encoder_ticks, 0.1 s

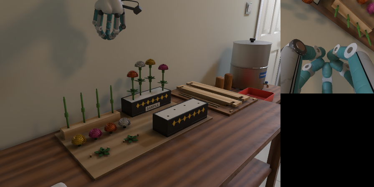R joints 13 54 60 -3 49 -64, 813 -176 363, 29 -10 -95, 59 80 9, 13, tips 0 -19 143, 12 -4 142, 7 10 141, -8 10 141, -12 -4 142. Torso joints 863. Base. Camera 278 477 441, 49 -80 -34, -86 -51 -2
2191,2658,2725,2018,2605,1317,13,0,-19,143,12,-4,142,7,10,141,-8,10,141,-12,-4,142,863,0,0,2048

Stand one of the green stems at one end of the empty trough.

2191,2659,2725,2017,2604,1317,32,0,-24,147,24,-8,147,15,20,147,-14,20,147,-24,-8,147,863,0,0,2048
